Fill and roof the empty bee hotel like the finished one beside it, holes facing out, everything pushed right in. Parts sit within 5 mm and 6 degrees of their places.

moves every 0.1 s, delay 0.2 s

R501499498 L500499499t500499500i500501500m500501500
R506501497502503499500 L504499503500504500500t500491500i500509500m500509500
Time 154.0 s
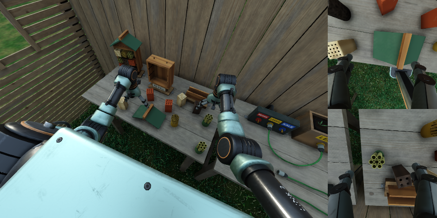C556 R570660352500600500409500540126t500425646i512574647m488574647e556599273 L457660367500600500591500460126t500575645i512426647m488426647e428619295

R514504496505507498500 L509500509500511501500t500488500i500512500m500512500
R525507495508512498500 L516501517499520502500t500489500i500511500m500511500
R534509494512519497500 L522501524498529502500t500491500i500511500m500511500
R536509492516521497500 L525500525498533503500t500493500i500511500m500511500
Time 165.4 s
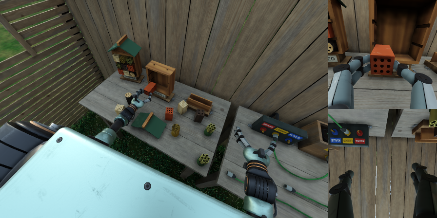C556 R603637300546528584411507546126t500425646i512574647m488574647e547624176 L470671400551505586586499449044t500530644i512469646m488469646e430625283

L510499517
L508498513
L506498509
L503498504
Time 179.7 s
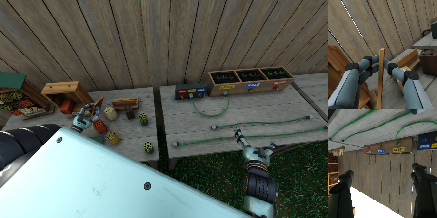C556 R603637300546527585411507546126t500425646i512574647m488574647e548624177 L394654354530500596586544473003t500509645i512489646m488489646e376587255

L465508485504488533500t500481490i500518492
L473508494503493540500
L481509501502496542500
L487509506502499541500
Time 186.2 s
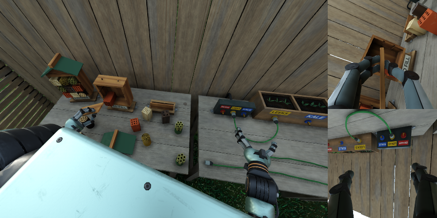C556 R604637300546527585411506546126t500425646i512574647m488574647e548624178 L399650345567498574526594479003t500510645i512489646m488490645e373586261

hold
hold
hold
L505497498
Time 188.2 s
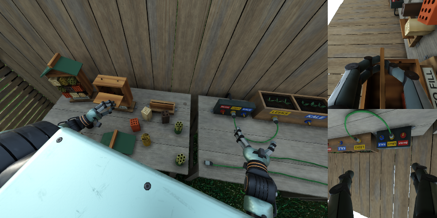C556 R603637300546528584411507546126t500425646i512574647m488574647e547624177 L426648355579497561498600507003t500510645i512489646m488490646e379593264

L501499505
L502498506
hold
L501499500
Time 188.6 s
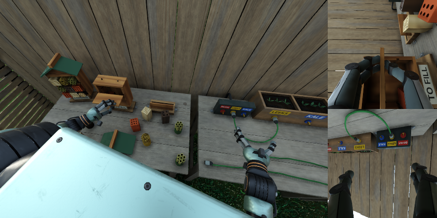C556 R603637300546527584411507546126t500425646i512574647m488574647e547624177 L426649357576502565496600501003t500510645i512489646m488490646e377589265

hold
hold
L501498502
L502499505
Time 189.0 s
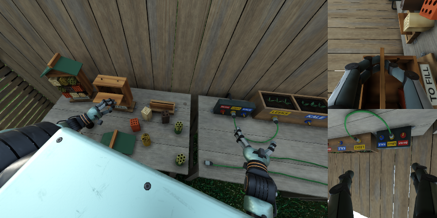C556 R603637300546528584411507546126t500425646i512574647m488574647e547624177 L426649358576502565496600501003t500510645i512489646m488490646e377590265

L502499507
L502499508t500479489i500519490
hold
hold
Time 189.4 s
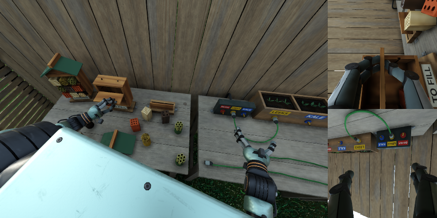C556 R603637300546528584411507546126t500425646i512574647m488574647e547624177 L426649360576502565496600502003t500510645i512489646m488490646e378591265

L501499499500499500500
hold
hold
L501498506
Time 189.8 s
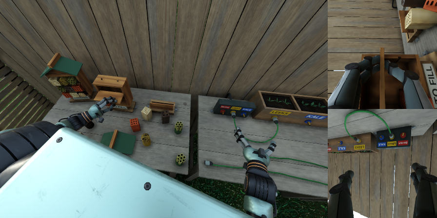C556 R603637300546528584411507546126t500425646i512574647m488574647e547624177 L427649362575502566496600501003t500510645i512489645m488490646e379592266

L503498513501501501500
L504499519
L504499522
L504499522
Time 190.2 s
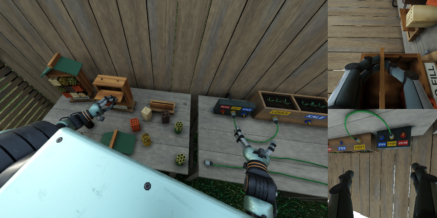C556 R603637300546528584411507546126t500425646i512574647m488574647e547624177 L427648365575502566495600502003t500510645i512489645m488490646e380594267

L504498520
L503498515
L502499510
L502499505
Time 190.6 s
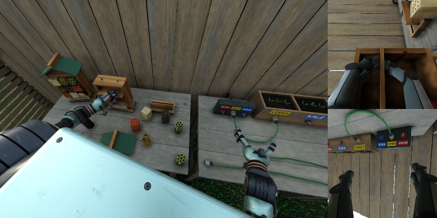C556 R603637300546528584411507546126t500425646i512574647m488574647e547624177 L428649374576502565495600502003t500510645i512489645m488490646e385600272

hold
hold
hold
L501499500
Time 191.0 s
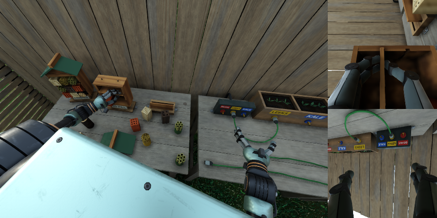C556 R603637300546527585411507546126t500425646i512574647m488574647e547624177 L429649377576502565495600502003t500510645i512489645m488490646e387602274

hold
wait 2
L501499501500499500500t500482491i500516492m500511495
Lt500492497i500507497m500505498
L501498501500499500500t500501500i500499500m500499500
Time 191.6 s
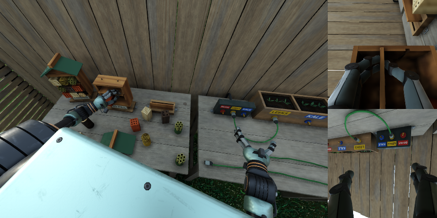C556 R603637300546527584411507546126t500425646i512574647m488574647e547624177 L429649377576502565495600502003t500510645i512489645m488490646e387602274

Lt500502500i500498500m500498500
Lt500503500i500497500m500497500
L501499500t500503500i500496500m500496500
L500499493t500503500
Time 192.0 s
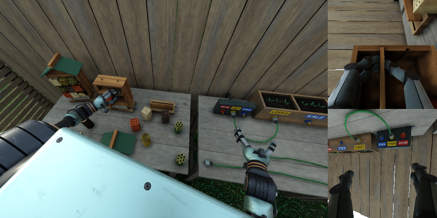C556 R603637300546527584411507546126t500425646i512574647m488574647e547624177 L429649377575502566495600502007t500512646i512487646m488488646e387602273

L498498484501501501500t500504499
L497498478t500507499i500496500m500495500
L497499475500502501500t500506500i500496501
L497501474499506504500m500496501
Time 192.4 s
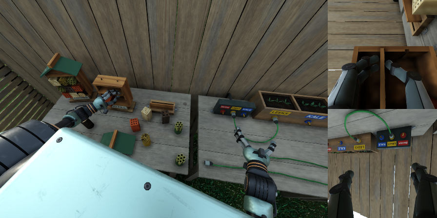C556 R603637300546528584411507546126t500425646i512574647m488574647e547624176 L428649374575502566495600502014t500515646i512484646m488485646e385600271

L497502477498511508500t500505501i500495501m500495501
L497505486497516514500t500512500i500488500m500487500
L497507494495520519500t500520500i500480500m500480500
L495507498494521522500t500518500i500482500m500481500
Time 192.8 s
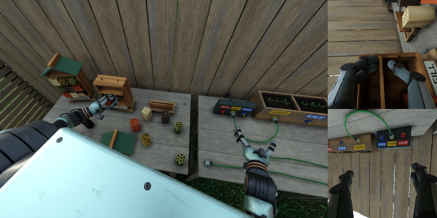C556 R603637300546527585411507546126t500425646i512574647m488574647e547624177 L427649364580508559488599502024t500521646i512480647m488480646e379593270

L494506499494520524500
L492505499494518524500i500494500m500494500
L490504498494516524500
L490503498495512519500
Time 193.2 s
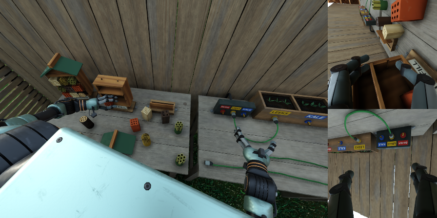C556 R603637300546528584411507546126t500425646i512574647m488574647e547624177 L425654362587539532459591502062t500540646i512462647m488461647e378585278

L493501499497507513500
L497500499498503507500
hold
hold
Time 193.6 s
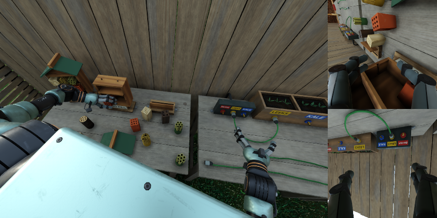C556 R603637300546528584411507546126t500425646i512574647m488574647e547624177 L420656361576563513436576506066t500542646i512459647m488459647e377581284

hold
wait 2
L501498498
hold
L501499498
